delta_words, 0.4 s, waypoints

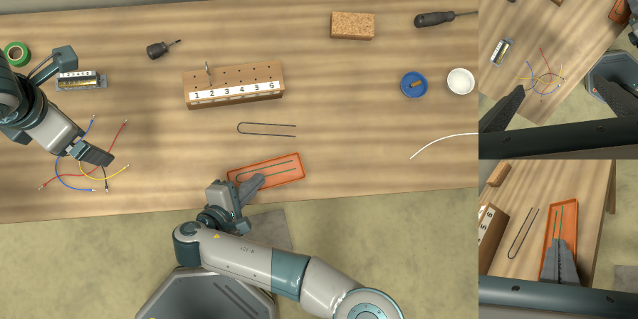R 47 927 83, 53 66 54, 22 51 -83, 2. L -280 655 139, 0 100 0, 76 0 -65, 128. Camera 956, 0 99 14, 100 0 0

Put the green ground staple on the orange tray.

R right 0 tipaway 0 open 15 L right 0
